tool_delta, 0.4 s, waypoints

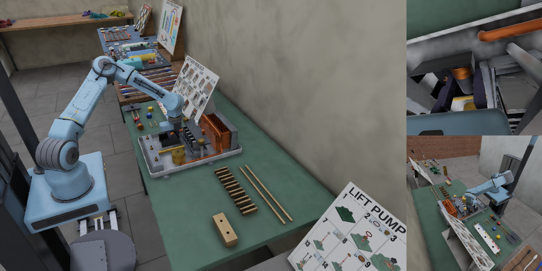R -156 742 1080, 0 100 0, 93 1 37, 32. Base. Camera 772, -2 57 82, 100 3 0

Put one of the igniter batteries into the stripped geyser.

R501501499499501500515
